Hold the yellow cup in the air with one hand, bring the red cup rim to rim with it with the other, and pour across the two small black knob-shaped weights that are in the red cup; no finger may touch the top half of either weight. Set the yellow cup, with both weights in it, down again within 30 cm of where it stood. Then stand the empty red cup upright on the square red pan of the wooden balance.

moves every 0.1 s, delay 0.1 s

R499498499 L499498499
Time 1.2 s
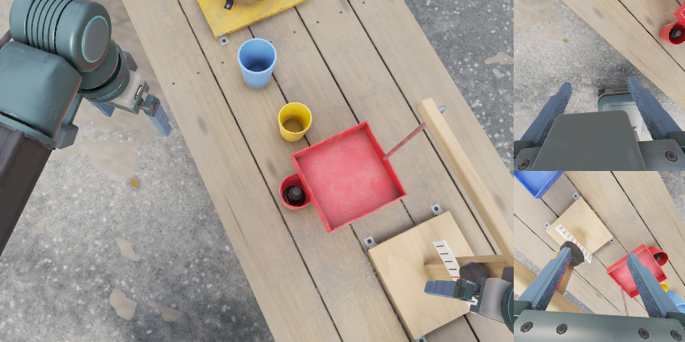C577 R570651240500600500406500533080e556588219 L458651302500600500594500466080e448588278

R497498499501502500500 L501498500500501499500
R492498498503506500500 L505498501500503498500
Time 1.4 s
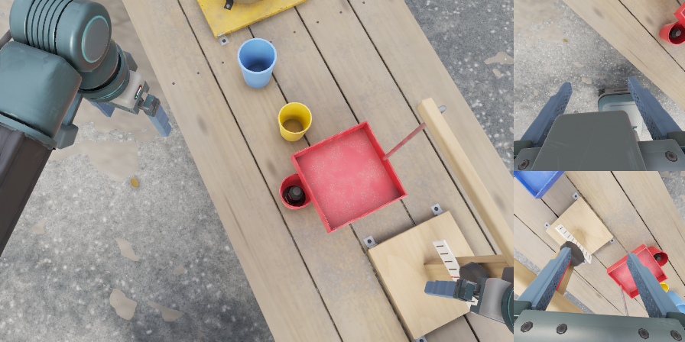C577 R570651240500600500406500533080e556588218 L458651302501600500594499466080e448588278

R488498499504510499500 L509498502500505496500
R485497500506514499500 L512497502501507494500
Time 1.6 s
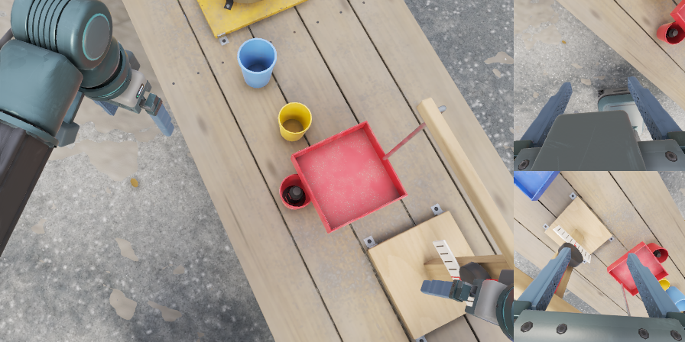C577 R568651239500600502408499539080e555588217 L460651302503600500593497464080e448588279

R484497502507516500500 L513497503501508493500
R484497503507517501500 L513497503501508493500
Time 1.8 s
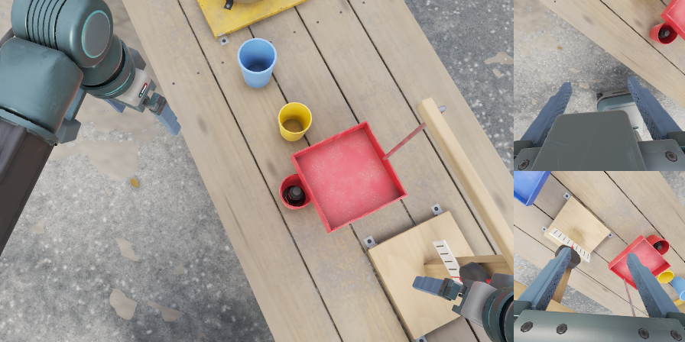C577 R564651240501600507413497549080e551588215 L463651303507600500591493458080e449588279

R484496504507517501500 L514496504501508493500
R485496504508517501500 L514496504501508493500
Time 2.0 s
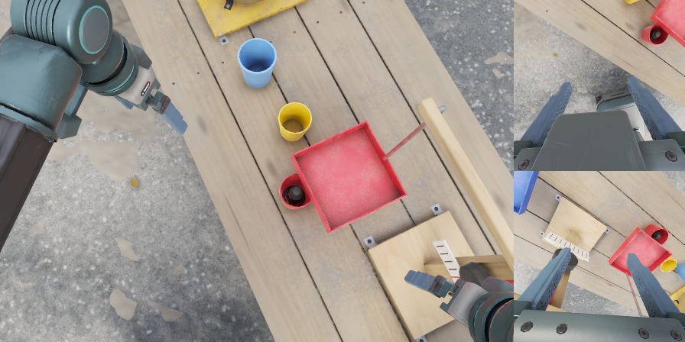C577 R561651241501599512420494560080e548588212 L466651304513599500587489453080e448588280

R486495505508516502500 L513495503501508493500
R486495505507516503500 L513495503502508493500
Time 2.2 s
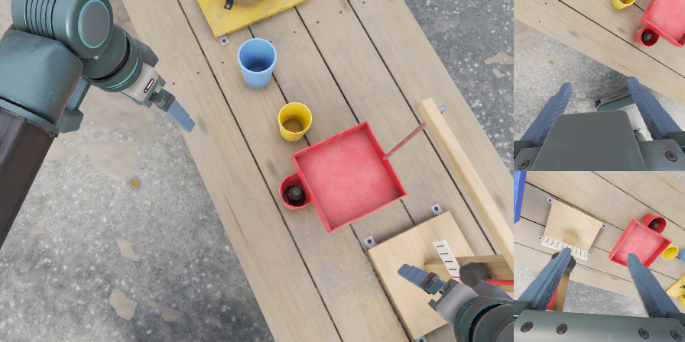C577 R558650242503598518428490569080e544588210 L469650305518598500584485447080e448588281

R486495505507517503500 L514495504502507493500
R487494505508517504500 L514494503502507493500
